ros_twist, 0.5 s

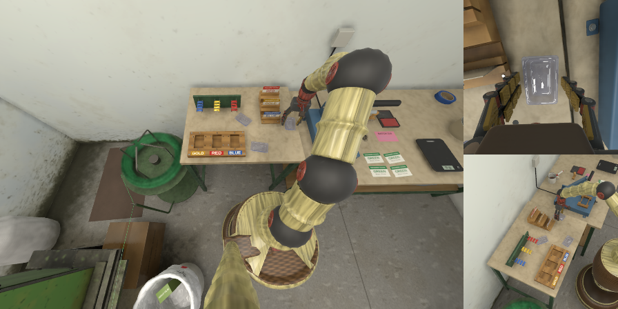R 602 -243 832, 0 0 -100, -24 -97 0, 78. Base. Camera 40 182 1608, 43 -4 -90, -10 -99 0

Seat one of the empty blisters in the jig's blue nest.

twist: {linear: {x: 0.000, y: 0.001, z: 0.000}, angular: {x: 0.00, y: 0.00, z: 0.00}}
gripper: {position: 0.064}
cmd_vel: {linear: {x: 0.000, y: 0.000}, angular: {z: 0.000}}
